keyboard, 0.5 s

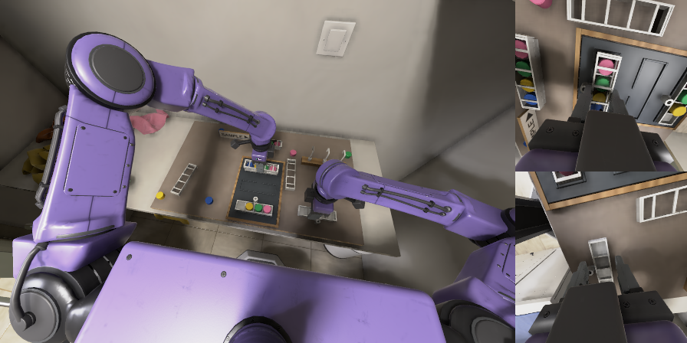R 185 562 193, 0 100 0, 17 0 99, 51. L 14 571 373, 2 100 0, -17 0 -98, 35. Base. Head 9 59. Camera 629, 0 86 51, 100 0 0

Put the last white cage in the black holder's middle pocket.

R> f23 x19 L> a30 r28 w5 j1 x6
